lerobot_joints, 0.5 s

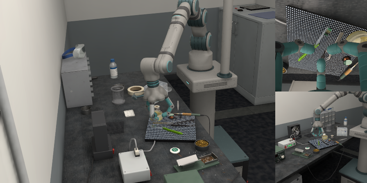R joints -52 28 20 79 9 54 170, 413 447 75, -10 6 -99, -55 -83 1, 32, tips 0 -27 161, 22 13 161, -22 13 161. Camera 735 1834 849, -14 -91 -40, -98 18 -6
{"j1.pos": -51.9, "j2.pos": 27.7, "j3.pos": 20.0, "j4.pos": 79.5, "j5.pos": 8.5, "j6.pos": 54.0, "j7.pos": 170.3, "grip.pos": 18, "thumb_x.pos": 0.0, "thumb_y.pos": -26.7, "thumb_z.pos": 160.7, "index_x.pos": 22.1, "index_y.pos": 13.2, "index_z.pos": 160.6, "middle_x.pos": -22.1, "middle_y.pos": 13.1, "middle_z.pos": 160.9}

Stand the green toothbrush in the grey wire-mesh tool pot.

{"j1.pos": -52.6, "j2.pos": 31.4, "j3.pos": 21.9, "j4.pos": 78.6, "j5.pos": 9.0, "j6.pos": 49.3, "j7.pos": 169.3, "grip.pos": 17, "thumb_x.pos": 0.0, "thumb_y.pos": -25.8, "thumb_z.pos": 160.6, "index_x.pos": 22.3, "index_y.pos": 13.4, "index_z.pos": 160.8, "middle_x.pos": -22.3, "middle_y.pos": 12.6, "middle_z.pos": 160.8}
